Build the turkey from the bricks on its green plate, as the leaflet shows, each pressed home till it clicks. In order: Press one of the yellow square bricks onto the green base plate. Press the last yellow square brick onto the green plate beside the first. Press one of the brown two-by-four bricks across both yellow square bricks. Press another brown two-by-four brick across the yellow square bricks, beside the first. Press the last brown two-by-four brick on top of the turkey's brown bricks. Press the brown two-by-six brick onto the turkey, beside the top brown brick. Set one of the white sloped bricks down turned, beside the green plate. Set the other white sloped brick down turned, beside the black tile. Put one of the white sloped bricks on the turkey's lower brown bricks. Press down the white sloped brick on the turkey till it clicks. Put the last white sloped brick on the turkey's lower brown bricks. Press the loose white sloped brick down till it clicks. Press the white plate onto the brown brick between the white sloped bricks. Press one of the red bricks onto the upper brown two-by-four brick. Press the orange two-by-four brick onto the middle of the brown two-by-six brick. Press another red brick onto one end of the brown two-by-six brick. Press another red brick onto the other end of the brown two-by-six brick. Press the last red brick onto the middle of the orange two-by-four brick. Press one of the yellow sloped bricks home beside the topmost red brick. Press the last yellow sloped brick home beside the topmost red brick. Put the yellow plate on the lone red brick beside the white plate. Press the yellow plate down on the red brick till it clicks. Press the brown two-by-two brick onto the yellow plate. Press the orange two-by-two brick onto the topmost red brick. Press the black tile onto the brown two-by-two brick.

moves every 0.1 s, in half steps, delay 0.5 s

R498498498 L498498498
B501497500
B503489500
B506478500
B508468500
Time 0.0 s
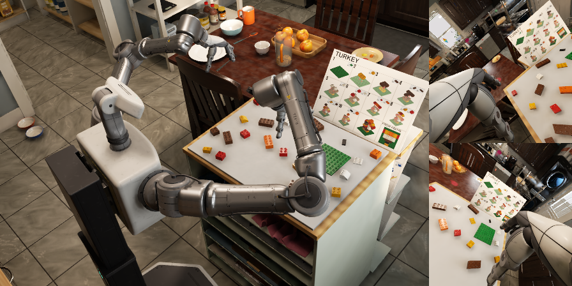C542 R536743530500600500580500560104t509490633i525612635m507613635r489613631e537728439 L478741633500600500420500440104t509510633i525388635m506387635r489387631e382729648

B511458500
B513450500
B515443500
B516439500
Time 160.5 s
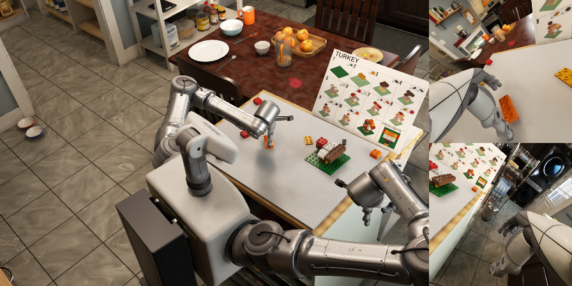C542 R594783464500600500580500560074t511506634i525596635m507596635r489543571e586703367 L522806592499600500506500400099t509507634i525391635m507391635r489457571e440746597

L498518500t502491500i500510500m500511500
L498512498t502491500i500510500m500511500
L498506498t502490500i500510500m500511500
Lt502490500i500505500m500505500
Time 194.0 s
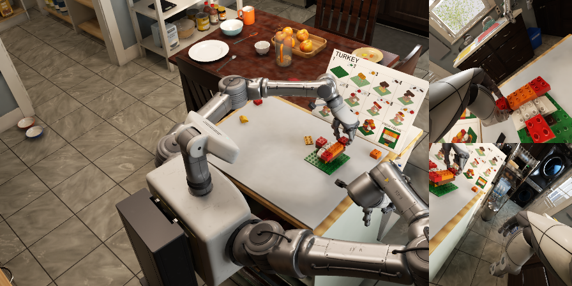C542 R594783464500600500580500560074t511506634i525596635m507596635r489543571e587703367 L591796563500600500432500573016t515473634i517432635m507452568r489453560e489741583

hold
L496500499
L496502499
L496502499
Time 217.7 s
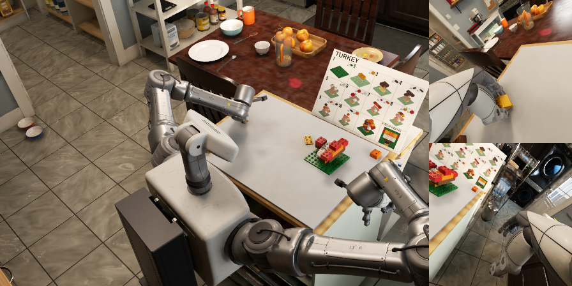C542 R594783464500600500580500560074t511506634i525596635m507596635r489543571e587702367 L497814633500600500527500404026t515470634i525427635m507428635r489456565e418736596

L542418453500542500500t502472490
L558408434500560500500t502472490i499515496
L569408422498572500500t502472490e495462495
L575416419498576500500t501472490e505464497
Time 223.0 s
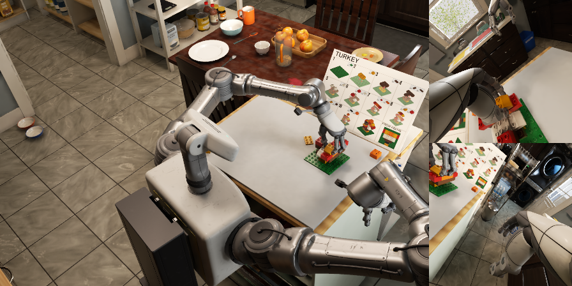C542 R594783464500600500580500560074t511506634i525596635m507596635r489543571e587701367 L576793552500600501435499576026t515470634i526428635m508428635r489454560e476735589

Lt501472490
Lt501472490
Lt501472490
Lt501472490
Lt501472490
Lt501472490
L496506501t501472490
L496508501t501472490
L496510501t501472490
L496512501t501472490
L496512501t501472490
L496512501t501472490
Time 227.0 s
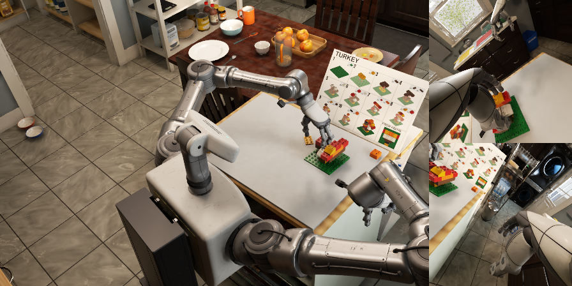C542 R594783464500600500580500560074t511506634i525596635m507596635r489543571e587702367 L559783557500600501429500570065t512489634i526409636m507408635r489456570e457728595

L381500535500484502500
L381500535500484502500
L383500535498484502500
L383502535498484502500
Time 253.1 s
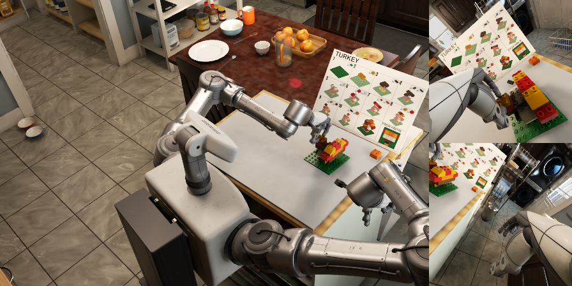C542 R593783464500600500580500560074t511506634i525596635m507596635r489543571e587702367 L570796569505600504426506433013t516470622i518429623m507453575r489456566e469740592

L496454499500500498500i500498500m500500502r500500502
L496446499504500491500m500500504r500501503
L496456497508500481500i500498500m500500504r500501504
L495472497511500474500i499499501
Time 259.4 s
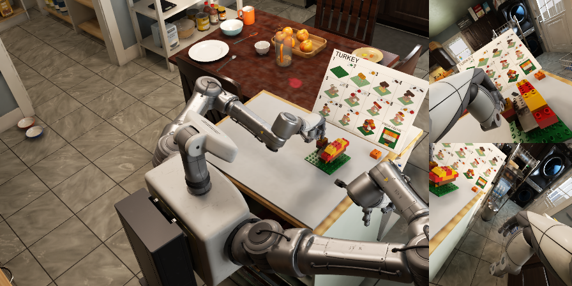C542 R593783464500600500580500560074t511506634i525596635m507596635r489543571e587702368 L571793568531594516431534436000t523452587i519448634m506453580r489456571e463747593

L489468502497500505500i499496502
L490450510493498517500i499494503
L484438519486498528500e498420502
L477448524483498533500i500498501
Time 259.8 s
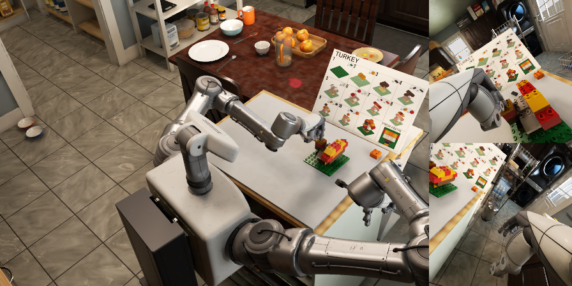C542 R594783464500600500580500560074t511506634i525596635m507596635r489543571e587702367 L570792567530594515431533436000t523452587i520454632m506453580r489456571e463747594

L475470523483498535500
L480490516487498526500
L488502510491500514500
hold
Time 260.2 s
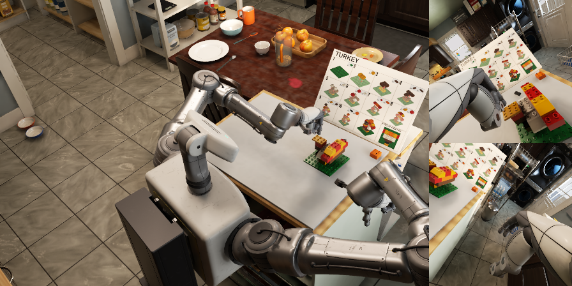C542 R594783464500600500580500560074t511506634i525596635m507596635r489543571e587702367 L567784568522597512429524434000t523452587i519450634m506453580r489456571e462741594

L498500502500500502500
hold
hold
Li500499500
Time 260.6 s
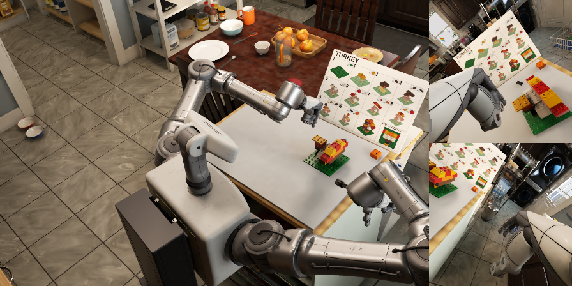C542 R594783464500600500580500560074t511506634i525596635m507596635r489543571e587702367 L562780572502600501427502432000t522452587i519449634m506453580r489456571e461728594

Lt499499508i499490502m500500504
Lt496507529i500475505m499498521
Lt491531545i502454503m499477544
Lt488555536i506453499m500442548
Lt490549516i506470497m501440530
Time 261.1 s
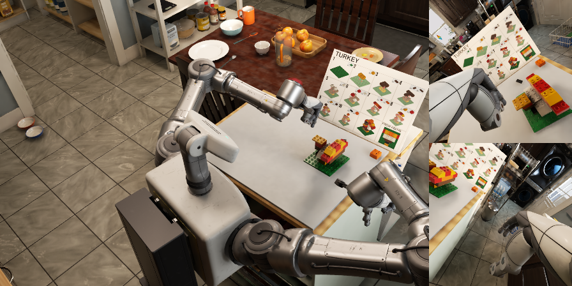C542 R594783464500600500580500560074t511506634i525596635m507596635r489543571e587702367 L562780572500600500427499432000t522452587i519449634m506453580r489456571e461728594

Lt496526501i505484496
Lt499510498m501484500
hold
L496498499t500498500i500497499m500502500
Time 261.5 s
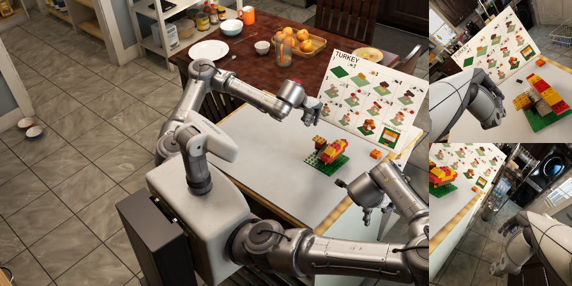C542 R594783464500600500580500560074t511506634i525596635m507596635r489543571e587702367 L562780573500600500427500432008t518460617i519422639m505450605r489456571e461728594

L489494502t501492501i500500499m500508500
L480488508t502490501i500504499m500511500
L453484519500504500500t502490500i500506499m500511500
L424486532500506500500t502490500m500511500
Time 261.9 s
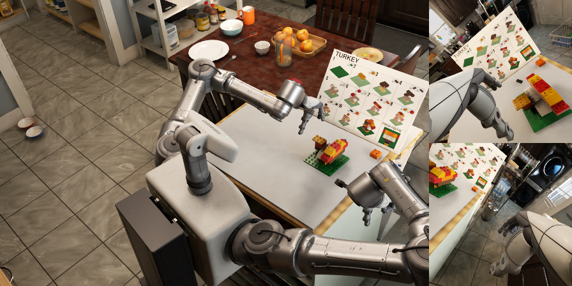C542 R594783464500600500580500560074t511506634i525596635m507596635r489543571e587702367 L562780572500600500427500432101t509508634i525392636m506390635r489456571e461728594

L399490545500506500500t501492500i501505499m500505500e387480512
L383500552500508500500t501497500m500504500
L379510553500508500500t500498500i500504500m500502500
L381520553500508500500i500505500
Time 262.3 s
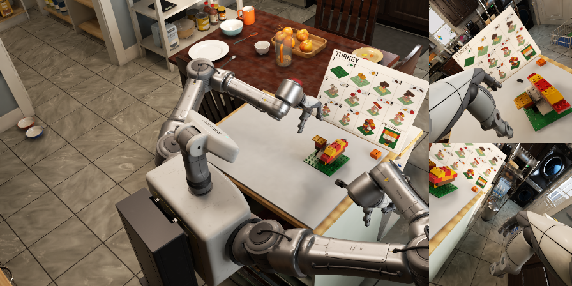C542 R594783464500600500580500560074t511506634i525596635m507596635r489543571e587702367 L560779573500600500427500432091t510502634i525395637m507396636r489456571e459727594

L381532553498508502500t500495500i500503500m500503499r500500499
L381542551498508502500t500501500i500501500m500501500r500501500
L381550551500508500500t500499500i500501500m500501500r500501500
L381556553500508500500t500501500m500499500r500500501
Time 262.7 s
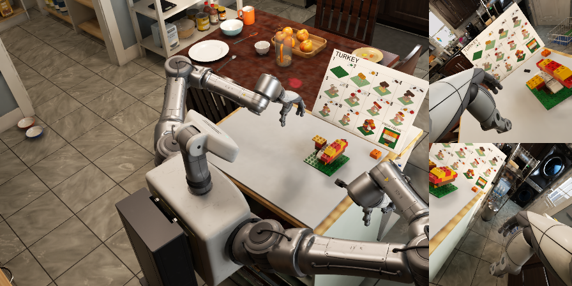C542 R594783464500600500580500560074t511506634i525596635m507596635r489543571e587702367 L541777582500600500423500436072t512492634i526402635m507405636r489456571e436723596

L379558553500508500500
L381556551500508500500
L381552551500508500500
L384548550500508500500
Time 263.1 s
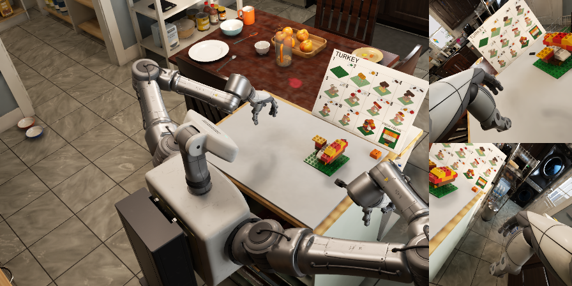C542 R594783464500600500580500560074t511506634i525596635m507596635r489543571e587702367 L515784594500600500419500441066t512489634i526406635m507408635r489457571e406720591

L395536544500506500500
L413524537500504500500
L444514523
L471506511500502500500
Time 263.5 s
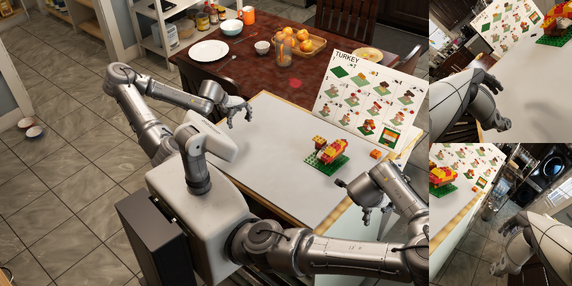C542 R593783464500600500580500560074t511506634i525596635m507596635r489543571e587702367 L489797605500600501416501446067t512490634i526407635m507407635r489457572e386714579

L489502502
hold
hold
hold
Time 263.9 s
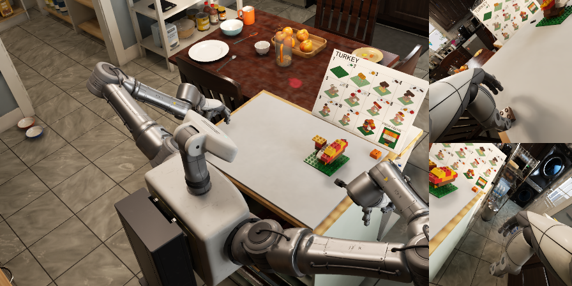C542 R593783464500600500580500560074t511506634i525596635m507596635r489543571e587702367 L467805615501600501413501451067t512490634i526407635m507407635r489457572e378707570

hold
hold
hold
hold
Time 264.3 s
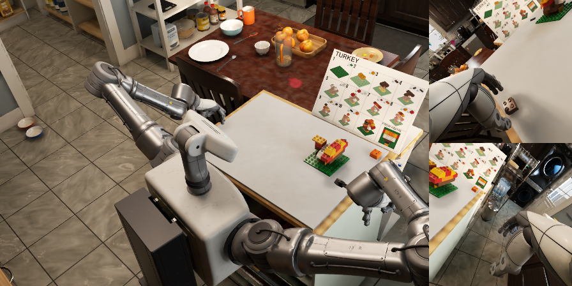C542 R594783464500600500580500560074t511506634i525596635m507596635r489543571e587702368 L463806617501600500412501452067t512490634i526407635m507407635r489457572e377706569

hold
L501498496
hold
L501498496
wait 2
L500510498500500502500i500502500m500502500
L500522498t501496500i500505500m500505500
L500528498t501493500i500508500m500508500
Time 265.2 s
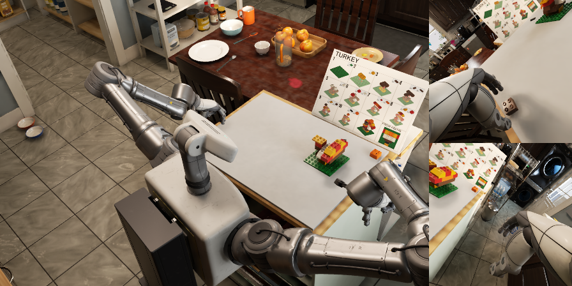C542 R593783464500600500580500560074t511506634i525596635m507596635r489543571e587702368 L464806617501600500413501452067t512490634i526407635m507407635r489457572e377706569

L501526496t502490500i500510500m500510500
L499520496t502490500i500511500m500511500
L498512498t502490500i500511500m500511500
Lt502490500i500511500m500511500
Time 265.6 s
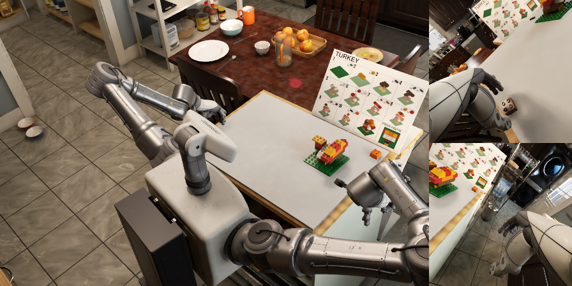C542 R593783464500600500580500560074t511506634i525596635m507596635r489543571e587702368 L464808617500600500413500452066t512490634i526408635m507408635r489457572e378707570

Lt502490500i500505500m500507500
Lt501495500i500505500m500505500
Lt500496499i499504499m500502499r500500499
L498500498t501484495i499510497m500508496r500500497
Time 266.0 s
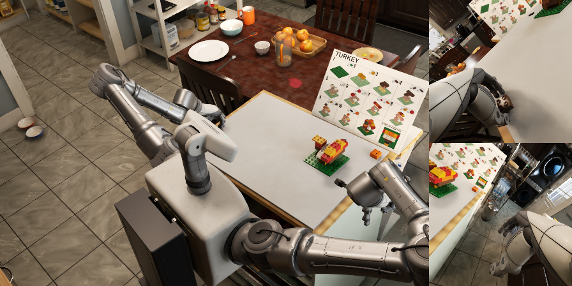C542 R593783464500600500580500560074t511506634i525596635m507596635r489543571e587702368 L464813617500600500413500451042t514479634i526421635m507421635r489457572e379710572

Lt503473490i498514495m499513494
Lt503470489i498514495m499513494r500500497
Lt503469489i498515495m499514494r500500497
Lt503470490m500515495r500500497
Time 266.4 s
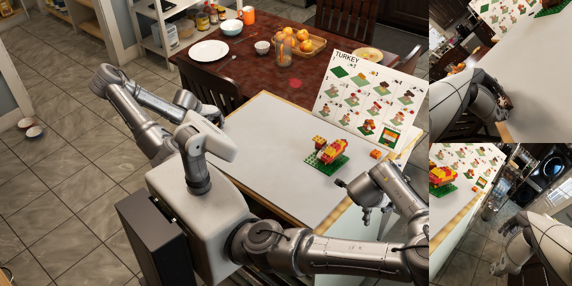C542 R593783464500600500580500560074t511506634i525596635m507596635r489543571e587702368 L464813617500600500413500452029t515473635i526428636m507428636r489457572e379710573

Lt503471490r500500497
L501496496t503470490r500500497
L503484496t503470489r500499497
L507466495t503470489r500499497
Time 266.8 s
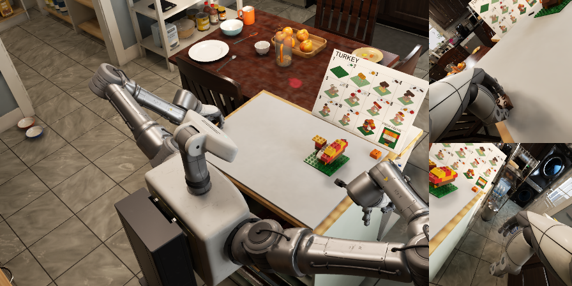C542 R593783464500600500580500560074t511506634i525596635m507596635r489543571e587702368 L464814617500600500413500451026t515471634i526429635m506429634r489457568e379710573

L526440485500498500500t503470490
L548418473500496500500t503470490m499515494r500499498
L573408460500496500500t503470490
L593408454500494502500t503471490r500499499
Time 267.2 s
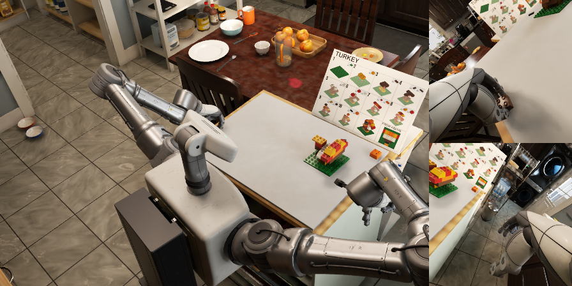C542 R593783464500600500580500560074t511506634i525596635m507596635r489543571e587702368 L464813617500600500413500452026t515471634i526429635m507429635r489457564e379710573

L604428450500494502500t502471490r500498499
L607450446500494500500t502471490m499514494
L607474446502494498500t502471490e571542561
L606490448502494498500t502471490e589546565
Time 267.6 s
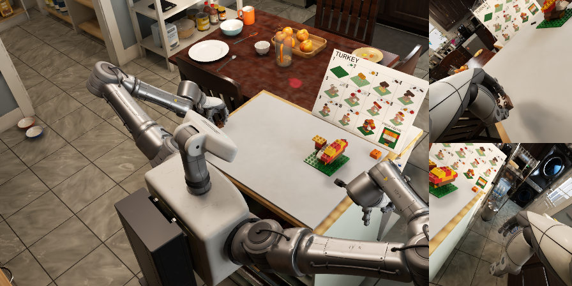C542 R593783464500600500580500560074t511506634i525596635m507596635r489543571e587702368 L472800613500600500414500450026t515471634i526429635m507429635r489455561e378707570

L609494447500496498500t502471490
L607500446500494500500t502471490
L607498446500494500500t502471490
L607498446500494498500t502471490
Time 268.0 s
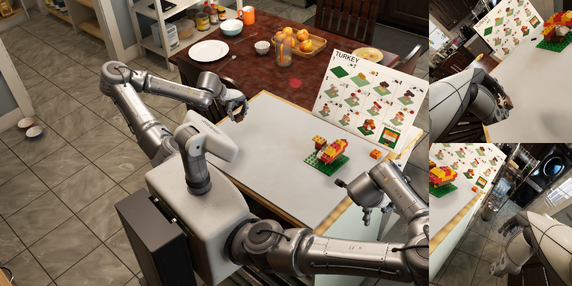C542 R594783464500600500580500560074t511506634i525596635m507596635r489543571e587702368 L491787604499600499416499446026t515471634i526429635m507429635r489453560e385711577

L607498446500494498500t502471490
L607498446502494498500t502471490
L607498446502494498500t502471490e633526507
L604498448500494498500t502471490
